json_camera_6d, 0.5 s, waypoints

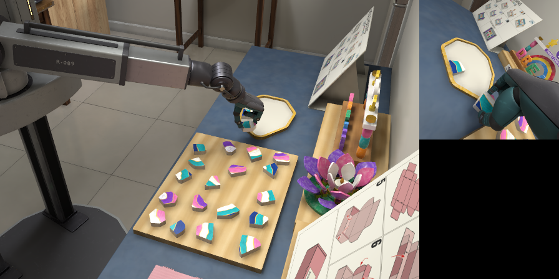R 127 -57 1386, -2 79 61, 92 -23 32, 19, tips 14 20 122, 15 76 123, 7 32 70, -8 29 65, -17 31 57. Base. Camera 1682, 0 -79 -62
{"arm": {"position": [0.127, -0.057, 1.386], "rotation": [-0.397, -0.566, 0.723, 0.918, -0.229, 0.324], "gripper": 0.019, "thumb": [0.014, 0.020, 0.122], "index": [0.015, 0.076, 0.123], "middle": [0.007, 0.032, 0.070], "ring": [-0.008, 0.029, 0.065], "little": [-0.017, 0.031, 0.057]}, "base": [0.000, 0.000, 0.000]}

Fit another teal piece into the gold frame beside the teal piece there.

{"arm": {"position": [0.151, -0.137, 1.504], "rotation": [-0.065, -0.616, 0.785, 0.998, -0.028, 0.060], "gripper": 0.004, "thumb": [0.015, 0.036, 0.118], "index": [0.017, 0.059, 0.121], "middle": [0.007, 0.032, 0.070], "ring": [-0.009, 0.028, 0.064], "little": [-0.016, 0.031, 0.058]}, "base": [0.000, 0.000, 0.000]}
